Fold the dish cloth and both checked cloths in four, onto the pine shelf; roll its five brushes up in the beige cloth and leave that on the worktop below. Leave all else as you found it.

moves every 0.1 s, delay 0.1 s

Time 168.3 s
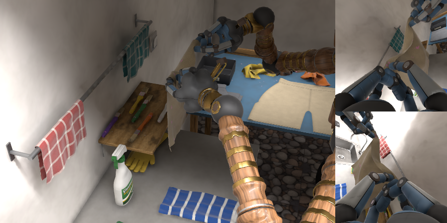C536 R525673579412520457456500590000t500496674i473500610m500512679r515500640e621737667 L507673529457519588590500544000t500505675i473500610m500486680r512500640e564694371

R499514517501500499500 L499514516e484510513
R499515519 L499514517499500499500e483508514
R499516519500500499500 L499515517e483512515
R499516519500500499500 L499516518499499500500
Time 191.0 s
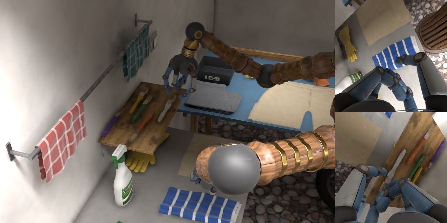C536 R506755631472594482416485552038t500470676i473500610m500527679r515500640e613748654 L538779521501588547600500498038t500530675i473500610m500473679r512500640e536652406

R490507498509494494500e485468512
R491508498508494494500e485470509
R493508498507495495500e486471508
R493509498507495495500e486472506
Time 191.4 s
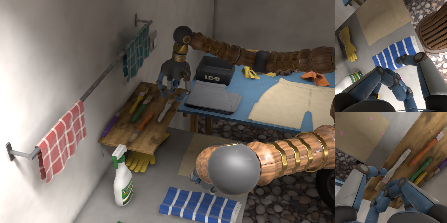C536 R502759631483598492410488542038t500470676i473500610m500527679r515500640e607734660 L537779521501588547600500498038t500530675i473500610m500473679r512500640e536652406

R494508498506495496500e485476502
R495507499505496496500e487482499
R496507499505497497500e487483498
R496505498504497497500e489485498
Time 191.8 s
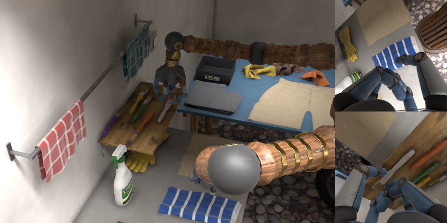C536 R499763631490599499407490535038t500470676i473500610m500527679r515500640e602724662 L537779521501588547600500498038t500530675i473500610m500473679r512500640e536652406

R499502500e492491498
R501500500
L502499500
hold
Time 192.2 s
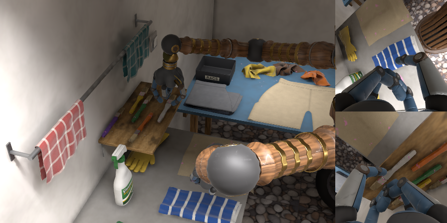C536 R498764630492600503406492532038t500470676i473500610m500527679r515500640e599720662 L537779520501588547600500498038t500530675i473500610m500473679r512500640e536652406

hold
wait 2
R501499499
hold
hold
